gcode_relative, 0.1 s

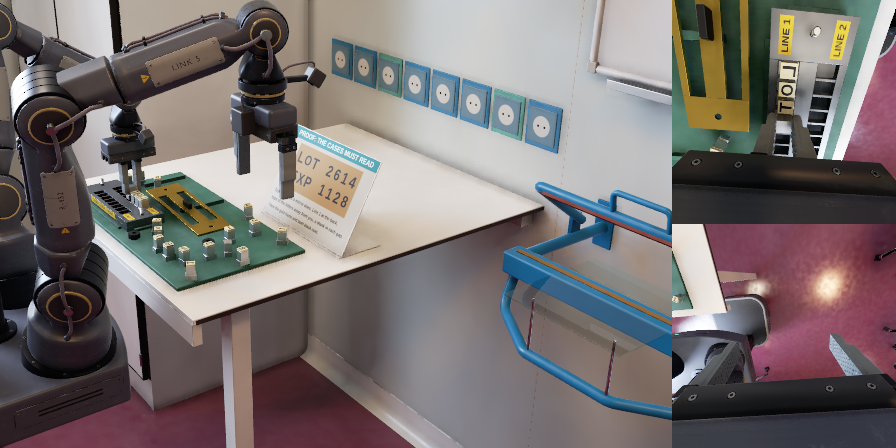R 294 -421 338, 0 0 -100, 0 -100 0, 110. L 392 305 62, 0 0 -100, -100 0 0, 17. Base. Camera -364 -1476 818, 55 73 -41, 80 -60 1

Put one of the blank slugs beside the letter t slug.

T2 G91 G1 X0.0 Y0.3 Z-2.3 A0.0 B0.0 C0.0 S10.1
